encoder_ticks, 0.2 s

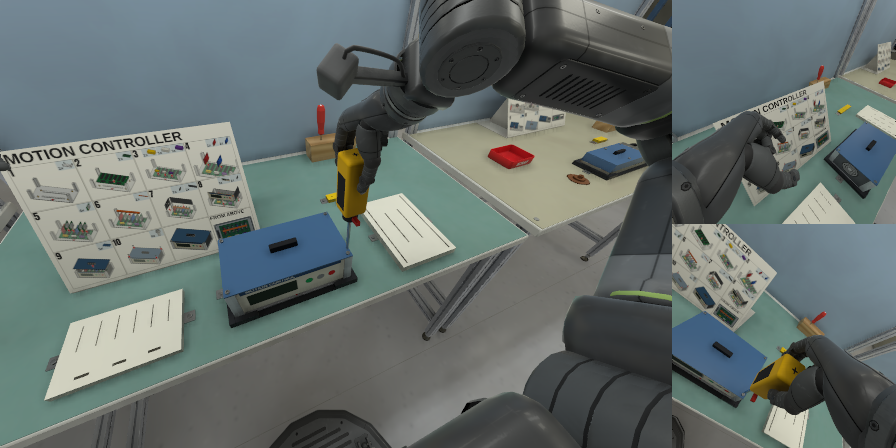R joints 135 58 -94 127 91 -85 66, 388 -190 287, 2 1 -100, 100 8 2, 36, tips 19 21 125, 23 72 125, 5 72 125, -11 43 56, -22 42 51. L joints 110 58 -86 65 131 -76 4, 547 314 305, -22 -60 -77, -94 33 0, 30, tips 15 -15 124, 15 -78 126, 6 -44 74, -10 -40 66, -22 -38 59. Torso joints 268. Base. Camera 100 -32 501, 65 -29 -70, -38 -92 2
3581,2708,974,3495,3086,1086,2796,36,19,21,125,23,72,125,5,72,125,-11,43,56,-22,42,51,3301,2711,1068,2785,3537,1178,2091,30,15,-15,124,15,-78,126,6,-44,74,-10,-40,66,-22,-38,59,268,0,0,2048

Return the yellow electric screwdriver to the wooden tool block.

3596,2698,990,3467,3111,1067,2779,21,18,49,117,22,58,122,5,61,121,-11,43,55,-21,42,51,3301,2711,1068,2786,3537,1179,2091,30,15,-15,124,15,-78,126,6,-44,73,-10,-40,66,-21,-39,59,269,0,0,2048
